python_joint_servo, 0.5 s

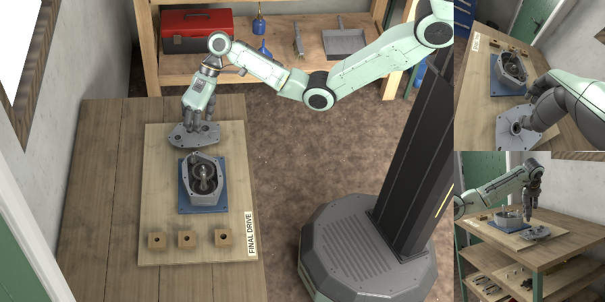R joints 38 34 82 36 -100 -59, 632 -275 113, 1 1 -100, 84 54 1, 41, tips 19 26 149, 30 85 150, 8 86 150, -14 49 80. Torso joints 689. Camera 1005 838 1371, -24 -59 -77, -93 38 0
arm.servo_j([0.667, 0.591, 1.427, 0.625, -1.738, -1.036])
arm.gripper.move(0.041)
arm.move_thumb(0.019, 0.026, 0.149)
arm.move_index(0.030, 0.085, 0.150)
arm.move_middle(0.008, 0.086, 0.150)
arm.move_ring(-0.014, 0.049, 0.080)
torso.move(0.689)

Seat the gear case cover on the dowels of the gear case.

arm.servo_j([0.726, 0.593, 1.332, 0.641, -1.724, -1.186])
arm.gripper.move(0.029)
arm.move_thumb(0.020, 0.035, 0.147)
arm.move_index(0.030, 0.080, 0.149)
arm.move_middle(0.008, 0.081, 0.149)
arm.move_ring(-0.014, 0.048, 0.077)
